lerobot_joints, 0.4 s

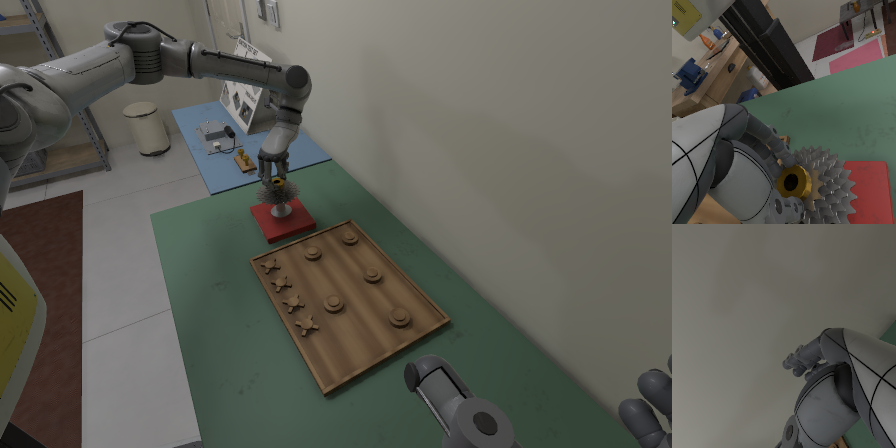R joints 17 97 -18 123 -26 12 -136, 536 -232 507, 14 99 -3, 94 -14 -31, 104, tips 9 -10 133, 25 112 135, 7 113 135, -11 113 131. L joints 44 85 -56 87 124 -94 -122, 464 539 137, 1 -2 -100, 66 75 -1, 30, tips 15 -26 134, 26 -73 135, 6 -72 135, -12 -47 60. Torso joints 766. Base. Camera 428 -276 654, 17 75 -64, 97 -25 -3
{"right_j1.pos": 16.5, "right_j2.pos": 97.4, "right_j3.pos": -17.5, "right_j4.pos": 123.2, "right_j5.pos": -26.4, "right_j6.pos": 12.2, "right_j7.pos": -136.1, "right_grip.pos": 100, "right_thumb_x.pos": 8.8, "right_thumb_y.pos": -10.0, "right_thumb_z.pos": 133.1, "right_index_x.pos": 24.9, "right_index_y.pos": 112.2, "right_index_z.pos": 134.9, "right_middle_x.pos": 6.5, "right_middle_y.pos": 112.7, "right_middle_z.pos": 135.3, "right_ring_x.pos": -11.4, "right_ring_y.pos": 113.1, "right_ring_z.pos": 131.3, "left_j1.pos": 44.3, "left_j2.pos": 84.5, "left_j3.pos": -55.9, "left_j4.pos": 87.3, "left_j5.pos": 124.0, "left_j6.pos": -94.1, "left_j7.pos": -121.6, "left_grip.pos": 29, "left_thumb_x.pos": 14.6, "left_thumb_y.pos": -26.4, "left_thumb_z.pos": 133.8, "left_index_x.pos": 26.2, "left_index_y.pos": -73.1, "left_index_z.pos": 135.5, "left_middle_x.pos": 6.5, "left_middle_y.pos": -71.5, "left_middle_z.pos": 134.7, "left_ring_x.pos": -11.6, "left_ring_y.pos": -47.0, "left_ring_z.pos": 60.1, "t1.pos": 766.4, "forward.pos": 0.0, "left.pos": 0.0, "turn_left.pos": 0.0}

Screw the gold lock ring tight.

{"right_j1.pos": 16.3, "right_j2.pos": 97.5, "right_j3.pos": -17.2, "right_j4.pos": 123.4, "right_j5.pos": -26.4, "right_j6.pos": 12.1, "right_j7.pos": -136.1, "right_grip.pos": 100, "right_thumb_x.pos": 8.8, "right_thumb_y.pos": -9.9, "right_thumb_z.pos": 133.1, "right_index_x.pos": 24.9, "right_index_y.pos": 112.2, "right_index_z.pos": 134.9, "right_middle_x.pos": 6.5, "right_middle_y.pos": 112.7, "right_middle_z.pos": 135.4, "right_ring_x.pos": -11.4, "right_ring_y.pos": 113.1, "right_ring_z.pos": 131.4, "left_j1.pos": 45.5, "left_j2.pos": 82.6, "left_j3.pos": -56.5, "left_j4.pos": 88.2, "left_j5.pos": 119.0, "left_j6.pos": -99.6, "left_j7.pos": -128.3, "left_grip.pos": 14, "left_thumb_x.pos": 15.6, "left_thumb_y.pos": -57.4, "left_thumb_z.pos": 123.0, "left_index_x.pos": 23.4, "left_index_y.pos": -55.3, "left_index_z.pos": 130.0, "left_middle_x.pos": 6.6, "left_middle_y.pos": -62.4, "left_middle_z.pos": 131.4, "left_ring_x.pos": -11.1, "left_ring_y.pos": -46.3, "left_ring_z.pos": 60.5, "t1.pos": 766.6, "forward.pos": 0.1, "left.pos": 0.0, "turn_left.pos": 0.0}
